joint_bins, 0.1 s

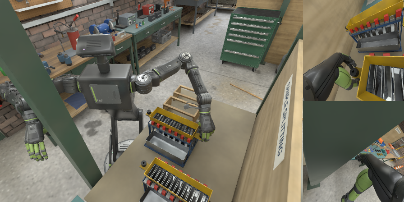R joints 107 73 -89 131 81 -71 41, 402 -228 340, 0 0 -100, 94 35 0, 96, tips 15 -22 117, 21 116 118, 4 117 119, -12 117 115, -28 114 95. L joints 76 131 -96 117 96 -34 -8, 221 563 203, 0 0 -100, -99 -17 0, 39, tips 15 -20 124, 24 -73 126, 6 -74 125, -10 -40 66, -21 -39 59. Torso joints 456. Base. Camera 834 338 1024, -74 -7 -67, -6 100 -5

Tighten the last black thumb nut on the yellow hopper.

128 128 128 128 128 128 128 255 128 128 128 128 128 128 128 128 128 128 128 128 128 128 128 128 128 128 128 128 128 128 79 128 128 128 128 129 128 128 128 128 128 128 128 128 128 128 128 128 128 128
